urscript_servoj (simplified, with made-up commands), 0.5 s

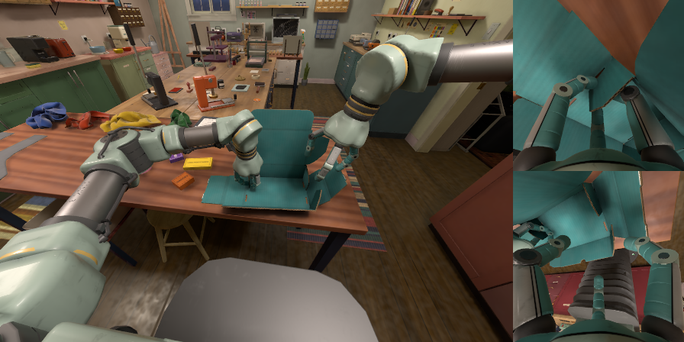R joints 127 32 -119 101 -77 80 -8, 478 -116 162, 1 21 -98, -74 -66 -15, 86, tips 0 -54 147, 43 25 147, -43 26 147. L joints 85 27 -83 103 -139 113 27, 520 95 19, 16 -2 -99, 97 -17 16, 0, tips 0 3 145, 10 -3 146, -5 -5 145. Torso joints 284. Base. Camera 105 12 466, 73 11 -68, 14 -99 0
right: servoj([2.2242, 0.5514, -2.0686, 1.7680, -1.3473, 1.4032, -0.1449])
right: rq_move(100)
right: set_thumb([0.000, -0.054, 0.147])
right: set_index([0.043, 0.025, 0.147])
right: set_middle([-0.043, 0.026, 0.147])
left: servoj([1.4878, 0.4776, -1.4407, 1.7890, -2.4251, 1.9707, 0.4775])
left: rq_move(255)
left: set_thumb([0.000, 0.003, 0.145])
left: set_index([0.010, -0.003, 0.146])
left: set_middle([-0.005, -0.005, 0.145])
set_torso([0.284])
set_base([0.000, 0.000, 0.0000])

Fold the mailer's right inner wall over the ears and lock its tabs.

right: servoj([1.9366, 1.0958, -1.8866, 1.7391, -1.1123, 1.3223, -1.1797])
right: rq_move(111)
right: set_thumb([0.000, -0.048, 0.147])
right: set_index([0.041, 0.024, 0.147])
right: set_middle([-0.041, 0.024, 0.147])
left: servoj([1.4981, 0.4396, -1.4908, 1.7415, -2.4314, 1.9948, 0.4578])
left: rq_move(197)
left: set_thumb([0.000, -0.020, 0.129])
left: set_index([-0.023, 0.013, 0.120])
left: set_middle([0.023, 0.014, 0.120])
set_base([0.000, 0.000, 0.0001])
